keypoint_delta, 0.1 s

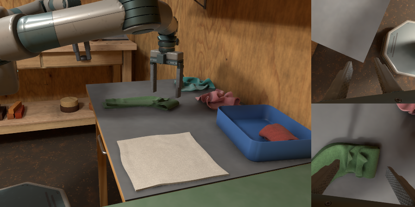R 52 339 1037, 2 100 -2, 80 -3 -60, 109. L -346 263 1309, 20 97 -16, -64 0 -77, 50. Base. Camera 1203, 1 35 94, 100 -3 0

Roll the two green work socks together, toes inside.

R516506487483487515482513516 L500500500 B500500500
